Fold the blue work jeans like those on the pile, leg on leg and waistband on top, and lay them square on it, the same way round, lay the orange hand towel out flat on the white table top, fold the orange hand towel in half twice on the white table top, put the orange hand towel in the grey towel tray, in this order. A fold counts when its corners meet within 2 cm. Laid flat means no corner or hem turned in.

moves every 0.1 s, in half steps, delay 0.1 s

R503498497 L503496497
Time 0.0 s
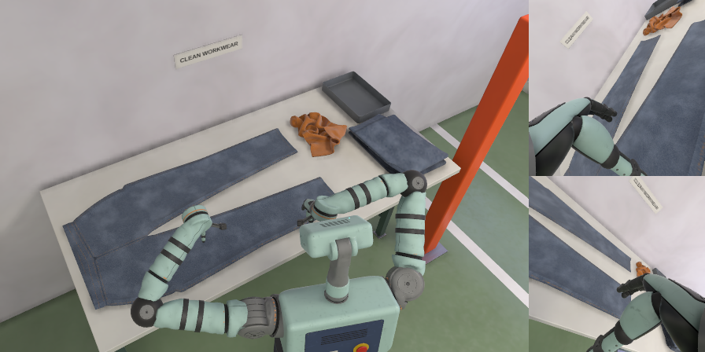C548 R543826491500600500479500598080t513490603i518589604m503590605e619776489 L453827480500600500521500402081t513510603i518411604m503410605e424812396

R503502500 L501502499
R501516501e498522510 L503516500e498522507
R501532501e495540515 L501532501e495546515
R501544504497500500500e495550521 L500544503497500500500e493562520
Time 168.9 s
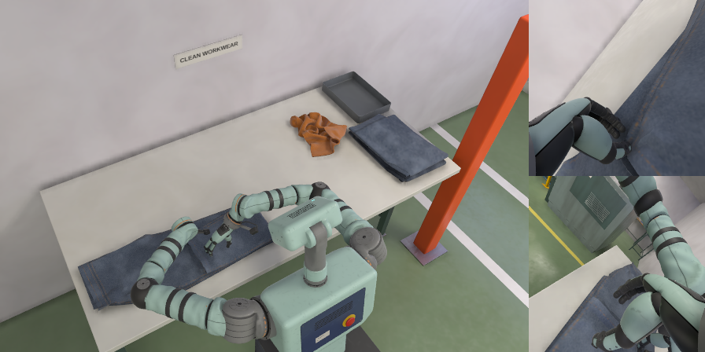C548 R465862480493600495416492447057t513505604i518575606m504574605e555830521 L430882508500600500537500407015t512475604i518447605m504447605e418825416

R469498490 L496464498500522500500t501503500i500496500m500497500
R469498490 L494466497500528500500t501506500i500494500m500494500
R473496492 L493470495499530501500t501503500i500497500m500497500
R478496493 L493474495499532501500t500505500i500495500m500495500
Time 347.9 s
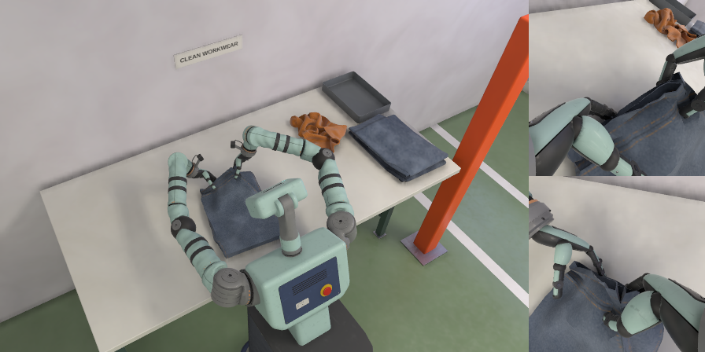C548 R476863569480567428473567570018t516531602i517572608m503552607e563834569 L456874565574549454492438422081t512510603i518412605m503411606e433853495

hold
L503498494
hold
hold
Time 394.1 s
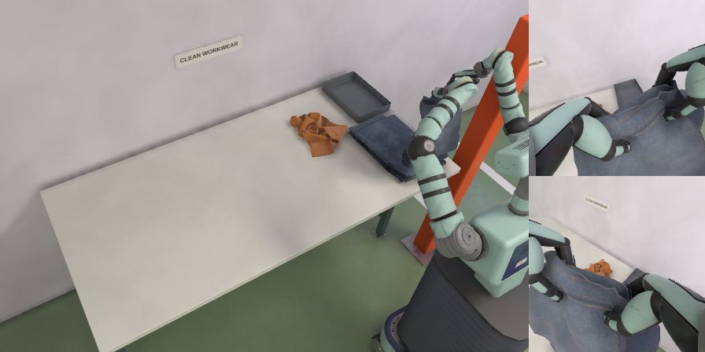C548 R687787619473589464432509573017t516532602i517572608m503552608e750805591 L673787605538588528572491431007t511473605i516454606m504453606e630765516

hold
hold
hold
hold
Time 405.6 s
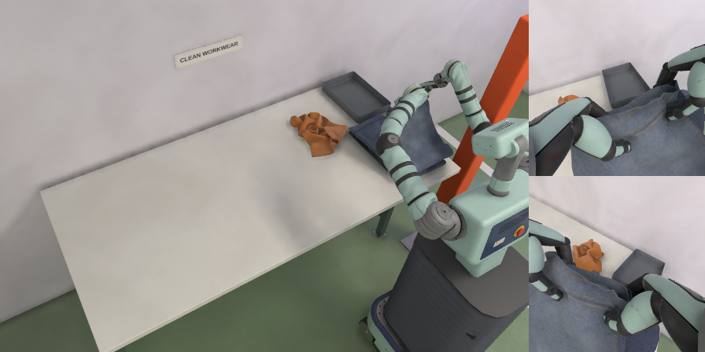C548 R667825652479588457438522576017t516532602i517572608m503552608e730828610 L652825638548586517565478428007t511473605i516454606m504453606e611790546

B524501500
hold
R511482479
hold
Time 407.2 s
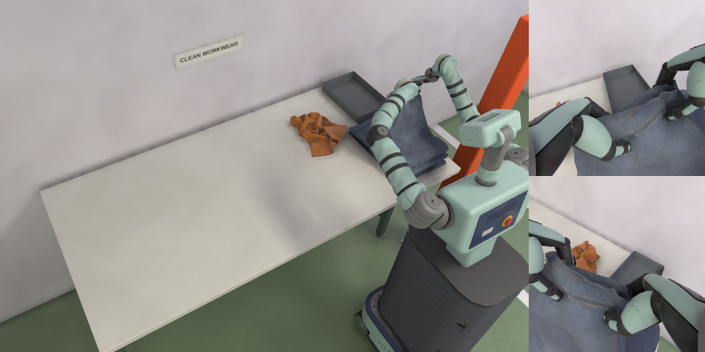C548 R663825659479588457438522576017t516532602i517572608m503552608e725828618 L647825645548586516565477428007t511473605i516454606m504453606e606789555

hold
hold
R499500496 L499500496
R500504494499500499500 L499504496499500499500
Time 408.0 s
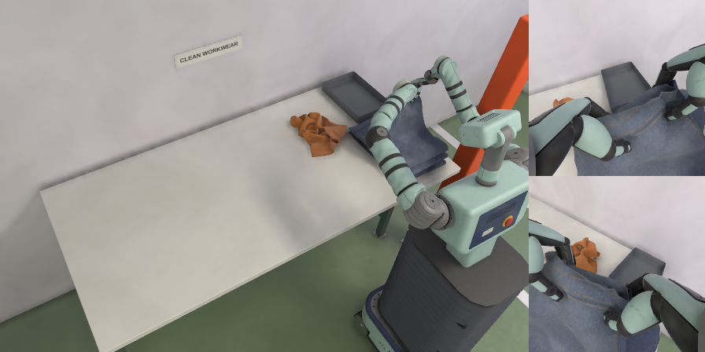C548 R663829659480587455440525576017t516532602i517572608m503552608e726830618 L648829645550585514564475427007t511473605i516454606m504453606e605791555

R500522494496502496500 L497522494496502496500
R502522493496504496500 L497522494496502496500
R502522493496504496500 L497522494496502496500
R502522493496502496500 L500520494496502496500
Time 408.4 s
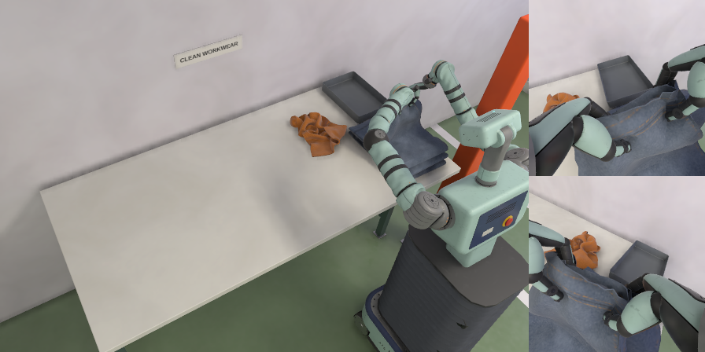C548 R663835658481586453442529576017t516532602i517572608m503552608e727833617 L647835645553584511562471427007t511473605i516454606m504453606e605795555

R502522493494502497500 L500520494496502496500
R502522496494504497500 L500522494494502497500
R502522496496504496500e490514492 L500522494494502497500
R502520493497502497500 L499522496497502497500
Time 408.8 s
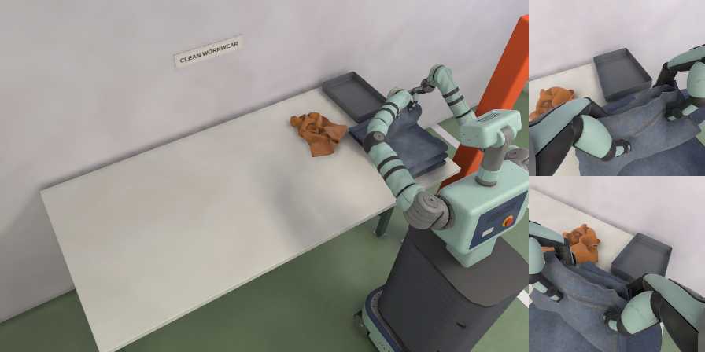C548 R664841657482585450445534576017t516532602i517572608m503552607e727835616 L648841644555583506560466427007t511473605i516454606m504453606e605799556

R502518493497502497500 L497520494497502497500
R500516494497502497500 L499514493497502497500
R500510494497502497500 L499510496497502497500
R502506496 L499506496
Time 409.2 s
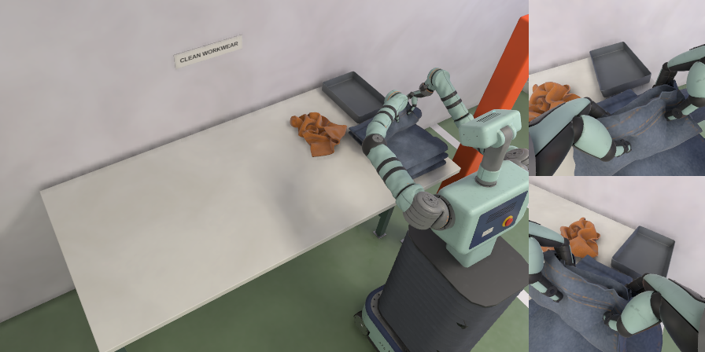C548 R664845657483584448446537576017t516532602i517572608m503552607e727838615 L648845644557582504558463427007t511473605i516454606m504453606e605802556

L499502496
hold
hold
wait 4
B502500500
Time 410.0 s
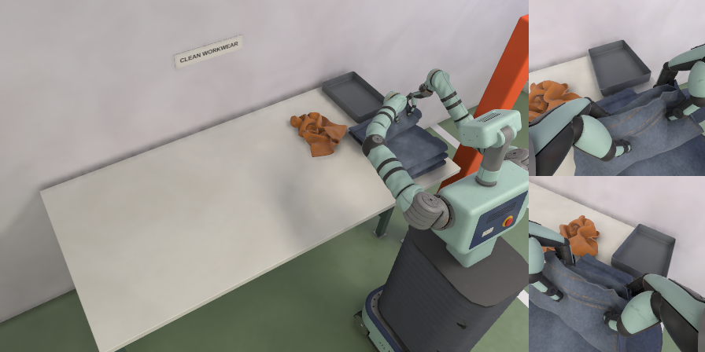C548 R664846657484584448447537576017t516532602i517572608m503552607e727839615 L648847644557582503557463427007t512473605i516454606m504453606e605803556

B510500500
B522500500
B533500500
B540501500
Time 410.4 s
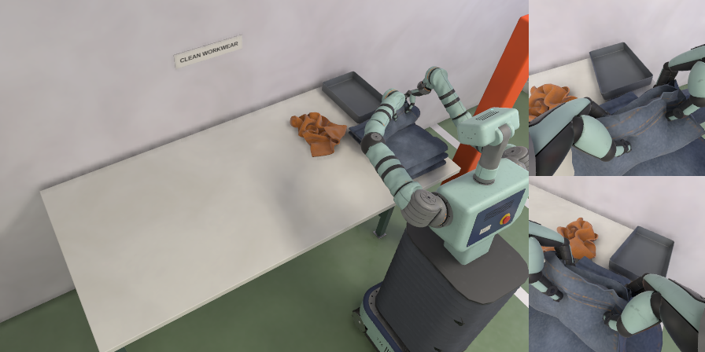C548 R661846661483584448447537576017t516532602i517572608m503552607e724839619 L645846649557582503557463427007t512473605i516454606m504453606e603803561

B539501500
R500494494500500500500 B532500500
B519500500
hold
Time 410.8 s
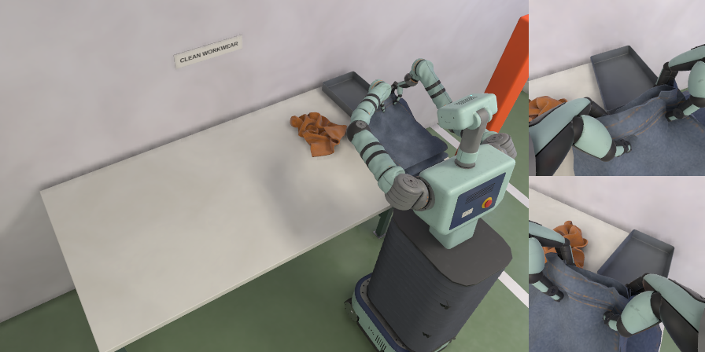C548 R652848676484583447447538576017t516532602i517572608m503552607e716839633 L636848664558582502557462427007t512473605i516454606m504453606e594803575

hold
hold
hold
hold
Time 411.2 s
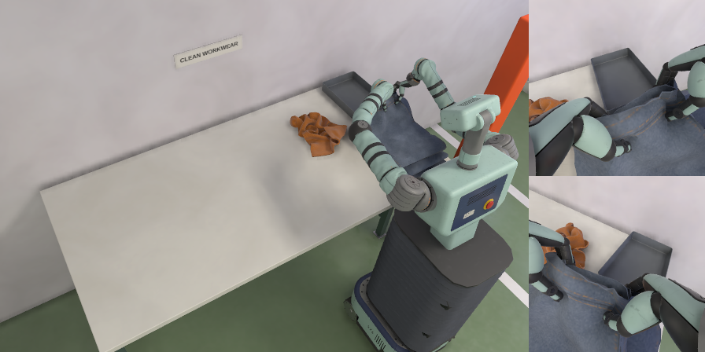C548 R653846675483584448447537576017t516532602i517572608m503552607e716839634 L637846662557582503557463427007t512473605i516454606m504453606e593803576

hold
hold
hold
hold
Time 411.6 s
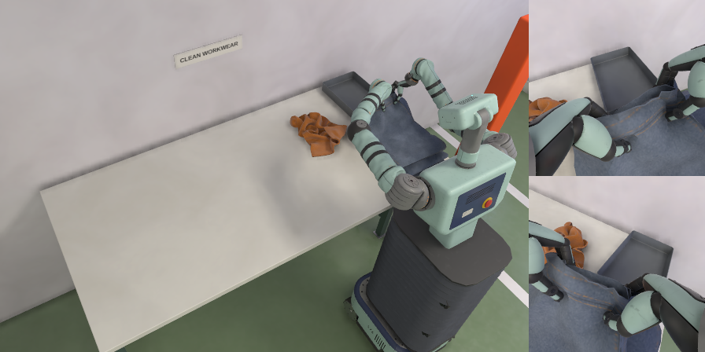C548 R652847676483583447447537576017t516532602i517572608m503552607e715839634 L636847664557582503557463427007t512473605i516454606m504453606e593803576

hold
hold
hold
hold
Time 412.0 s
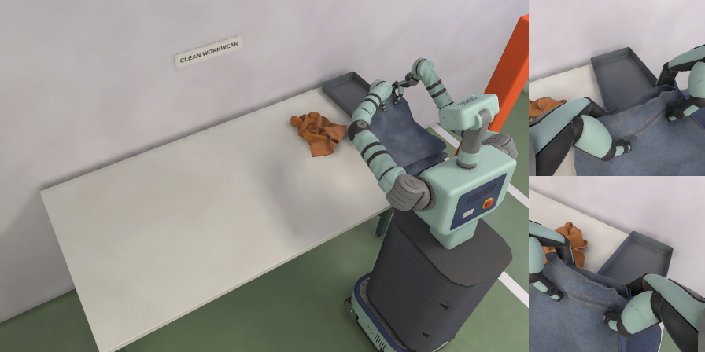C548 R652847676483583447447537576017t516532602i517572608m503552607e715839634 L636847664557582503557463427007t512473605i516454606m504453606e593803576

L500494494
hold
R500498497 L497498497
R499502499 L496502498
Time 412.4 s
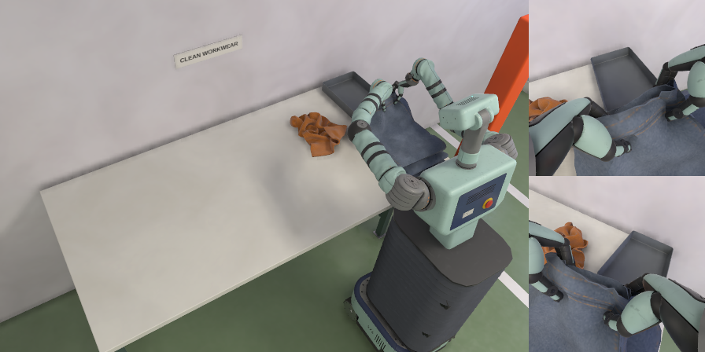C548 R653846676483583447447537576017t516532602i517572608m503552607e715839634 L636847663557582503557463427007t512473605i516454606m504453606e593803576

R497508500499500499500 L497508500499500499500
R496510501 L496512501
R496512501499502499500 L493514501499502499500
R496516501497502497500 L494516500497502497500
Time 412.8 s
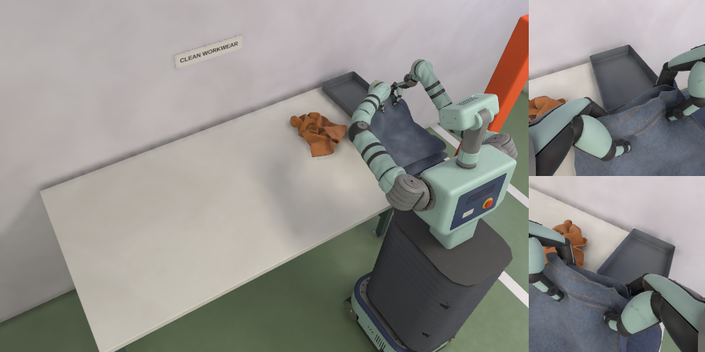C548 R652849677484583447447538576017t516532602i517572608m503552607e715839634 L636850665558582502557462427007t512473605i516454606m504453606e594805576

R496518501 L496516501
R496518501499502499500 L494518503499500499500
R496518501 L493518501499500499500
R496518501499502499500 L494518500499502499500
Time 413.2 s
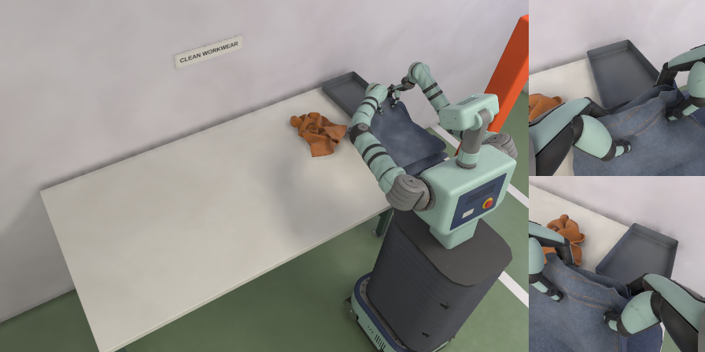C548 R651854678485582445449541575017t516532602i517572608m503552607e713840633 L635855666559581500555459427007t512473605i516454606m504453606e596808577

R497518500497502497500 L496518498497502497500
R497518500497500497500 L494518500
R496520498497502497500 L494518500499500499500
R497520497 L496518498496500498500
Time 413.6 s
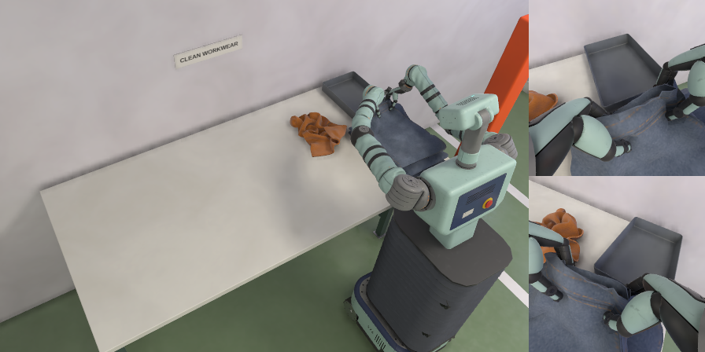C548 R650859679485581443450543575017t516532602i517572608m503552607e712841633 L634860667560580498554457428007t512473605i516454606m504453606e598812578

R497518497499502499500 L496518498496502498500
R497518497496502498500 L494518497499502499500
R497516497 L496516496499500499500
R497512497499500499500 L496514496499500499500
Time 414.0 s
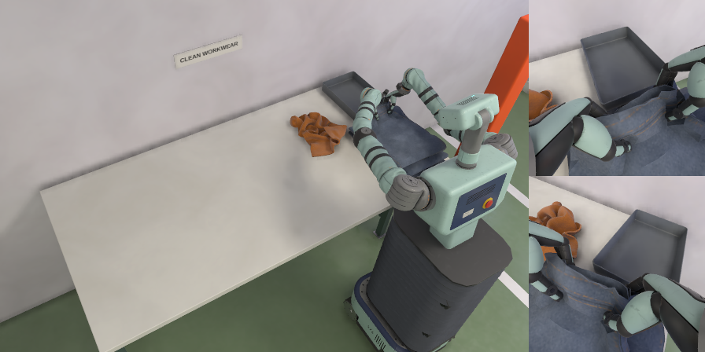C548 R649864679486580442451546574017t516532602i517572608m503551607e711842632 L633864667562579495553454428007t512473605i516454606m504454606e601815579

R497510497 L497512494499500499500
R499506496499500499500 L499510496
R500504497
hold
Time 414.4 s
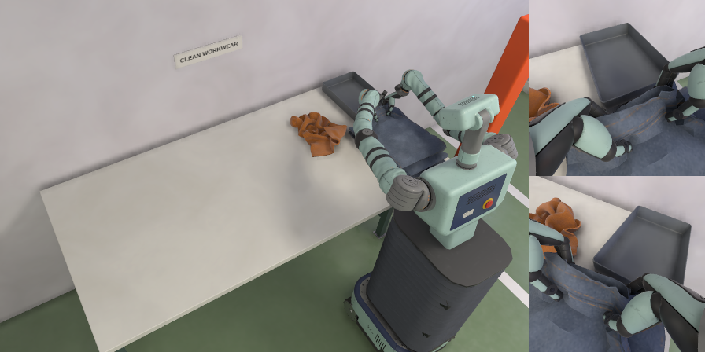C548 R649866679487579441452547574017t516532602i517572608m503551607e710842632 L632866667562578495552453429006t513474605i516455606m504456605e603816579

L502504496
hold
R502498496
R500496497 L500500497
R500494500501502501500 L499498499
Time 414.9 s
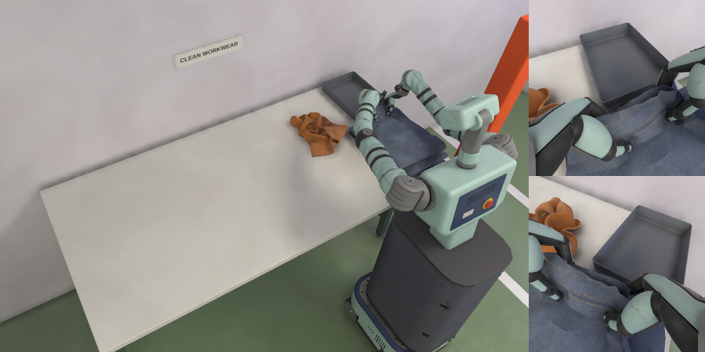C548 R649867679487579441452547574017t516532602i517572608m503551607e710842632 L632866668562578495552453429006t513474605i516455606m504456605e603816579

R499490501 L499494499501500501500
R497486503504500502500 L497490500503502503500
R494486503 L494490503506500503500
R493490504504500502500 L494490503506500503500
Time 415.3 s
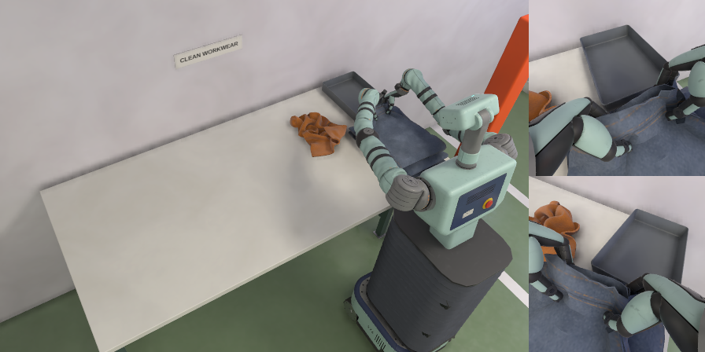C548 R648865681485580442451545575017t516532602i517572608m503551607e710841632 L631865669561579495552455428006t513474605i516455606m504455605e604816579

R493492504507502505500 L493492504506502503500
R493494504507502505500 L491494505507502505500
R493496504506502503500 L491496502507500505500
R494498503506502503500 L493498501506500503500
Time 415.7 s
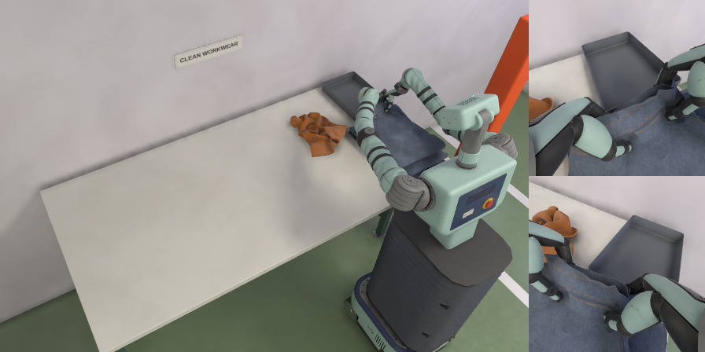C548 R647864683483582446451541577017t516532602i517572608m503551607e709841632 L630864671559581498553460425006t513474605i516455606m504455605e605815580

R494498500506502503500 L493500501
R496498498 L494500500503500503500
hold
R499498499 L497498497503500500500
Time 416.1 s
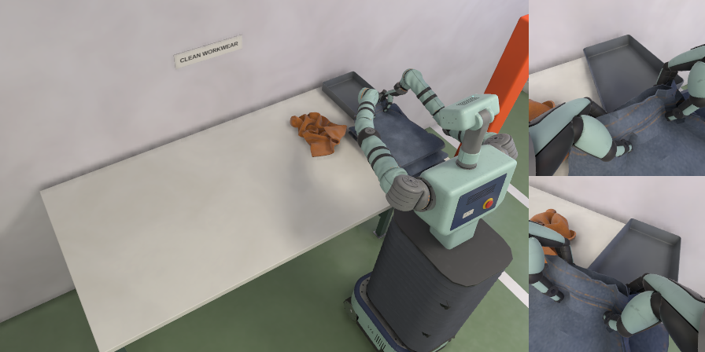C548 R646865683481583448451538579017t516532602i517572608m503551607e709841632 L629865672557582499553462424007t513474605i516454606m504455605e605815580

hold
hold
hold
R500498497 L497498494500500500500
R500500497 L499500493
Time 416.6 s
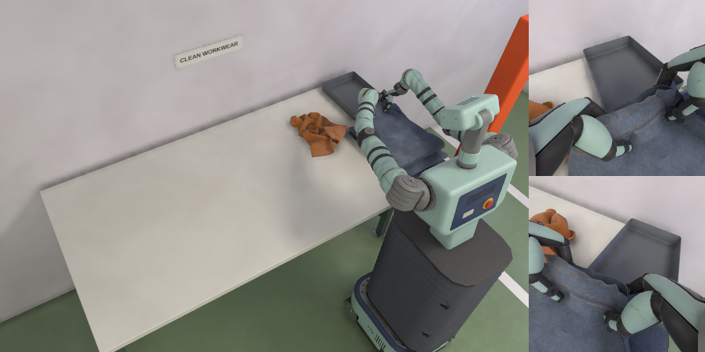C548 R646865684481583448451538579017t516532602i517572608m503551607e709841632 L629865672558582500553463424007t513474605i516454606m504455605e605816580

R500502494 L500504494499500499500
R502504493499500499500 L499506493
R502504493497500497500 L500506492499500499500
R500504492497500497500 L502504490496500498500
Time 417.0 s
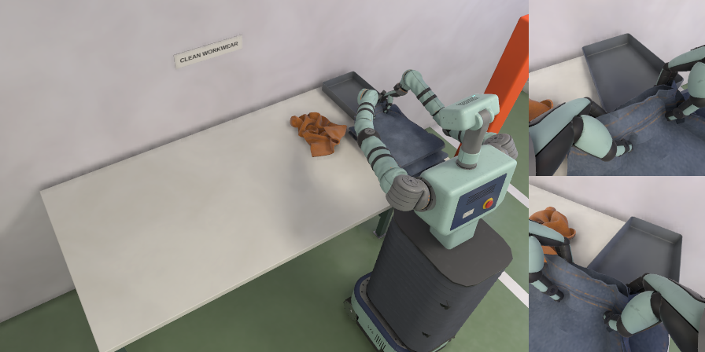C548 R646866683481583447451539578016t516533602i517572608m503551607e710842632 L629866671558581499552461424007t514474605i516454606m504455605e605816580

R502504490496500498500 L502504487
R505502490 L502504487499500499500
R503500489497500497500 L504504486497500497500
R503500489497500497500 L505506485496500498500
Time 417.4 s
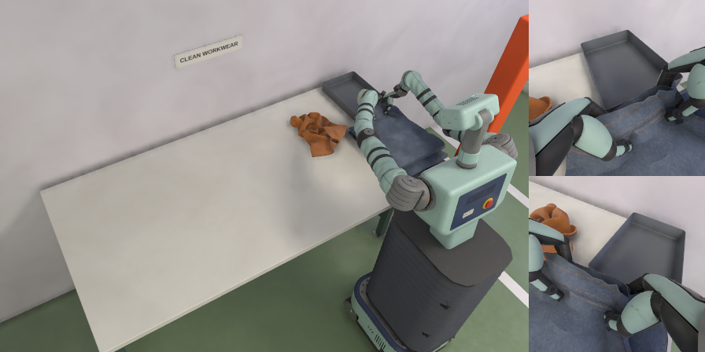C548 R647867682483582445452541577016t516533602i517572608m503551607e710842632 L630867670560580497552459425006t514474605i516455606m504455605e605817579

R505500487497500497500 L505506485496500498500
R506500486 L506504483
R506500486496500498500 L508504485499500499500
R506500486 L508504485497500497500
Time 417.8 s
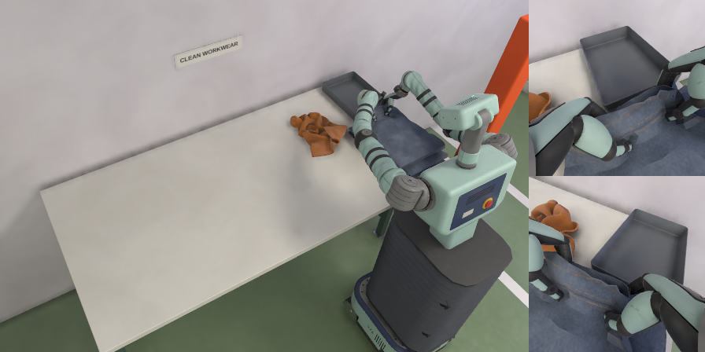C548 R648867680484581444452544576016t516533602i517572608m503552607e710843631 L630867668561579495551456426007t514474605i516455606m504455605e603817579

R506500489 L508504485
R505500490499500499500 L506504486497500500500
hold
hold
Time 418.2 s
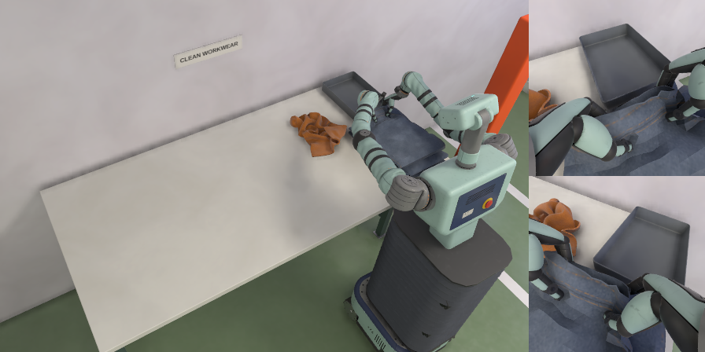C548 R648868679484580442452545576016t516533602i517572608m503552607e711844631 L631867667561579494551455427007t513474605i516455606m504455605e601817578

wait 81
R500496497503502500500 L503502494501500501500t501479493i501513495m500506498
R499494499506502503500 L502500496506500503500t500487497i501506498m499501499
R497492500507500505500 L500498497507500505500t499496499i502497499m499496500
R497492503507500505500 L499496499506500503500t499497499i501496499
